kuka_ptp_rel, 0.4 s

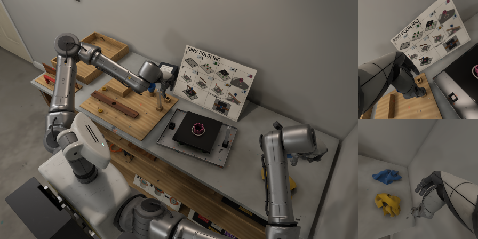R joints 63 97 -31 111 80 -93 58, 567 -521 1203, 1 0 -100, 89 -45 0, 46, tips 14 20 134, 25 82 135, 6 82 135, -11 43 71. L joints 115 64 -102 126 72 -69 99, 624 148 1071, 0 -1 -100, -99 -15 0, 27, tips 14 -21 134, 16 -80 136, 7 -47 80, -11 -43 71. Torso joints 646. Base. Camera -76 -501 2002, 49 41 -77, 63 -77 0

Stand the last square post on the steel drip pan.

R: PTP_REL {A1 -0.18, A2 0.05, A3 -0.03, A4 -0.05, A5 -0.01, A6 0.22, A7 -0.05}
R: GRIP(45.6)
L: PTP_REL {A1 -1.93, A2 8.97, A3 -1.47, A4 -1.11, A5 -0.53, A6 4.91, A7 -11.68}
L: GRIP(26.5)
